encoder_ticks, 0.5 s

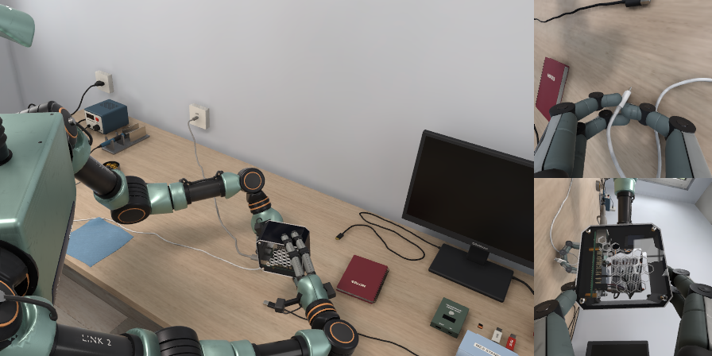R joints 40 -14 40 85 -88 -110, 565 133 188, -13 99 8, -17 -10 98, 98, tips 0 -58 146, 12 57 147, -12 57 147. L joints 20 24 75 54 -80 -32, 588 304 21, 31 -48 -82, -82 29 -49, 0, tips 0 7 128, 12 -9 133, -12 2 128. Torso joints 662. Camera 318 -655 915, 19 82 -54, 98 -19 5
2502,1892,2498,3011,1051,794,98,0,-58,146,12,57,147,-12,57,147,2274,2327,2902,2668,1137,1683,0,0,7,128,12,-9,133,-12,2,128,662

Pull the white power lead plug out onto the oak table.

2502,1892,2498,3012,1049,795,83,0,-22,144,12,26,146,-12,27,146,2288,2321,2895,2662,1131,1684,15,0,15,130,12,-13,130,-12,-15,131,662
